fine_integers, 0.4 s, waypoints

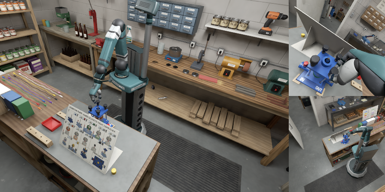R 432 182 243, -6 14 -99, 98 19 -3, 13, tips 15 27 124, 15 65 125, 7 45 63. Base. Camera 857 1003 1008, -60 -52 -61, -70 70 9
43177,18166,24312,-19150,-23105,-1099,1284,1550,2694,12431,1549,6461,12533,673,4495,6302,0,0,0

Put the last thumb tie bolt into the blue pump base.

43179,18175,24132,-19121,-23099,-1099,2427,1538,1740,12437,1547,7411,12538,673,4396,6602,-1,4,0
